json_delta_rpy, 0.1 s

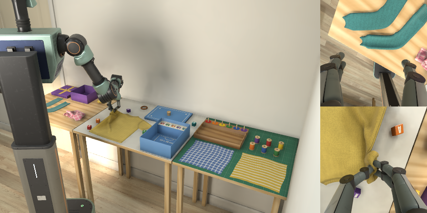R 436 -352 870, 5 16 -99, 31 93 17, 0, tips 0 -7 146, 12 6 147, -12 6 147. L 544 237 946, 0 0 -100, 0 -100 0, 126, tips 0 75 145, 12 -74 147, -12 -74 147. Base. Camera -1449 -622 1819, 90 -3 -44, -3 -100 0

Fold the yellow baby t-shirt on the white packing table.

{"right": {"position": {"x": -0.2, "y": -1.1, "z": 0.8}, "rotation": {"roll": 0.0, "pitch": 0.0, "yaw": -0.6}}}
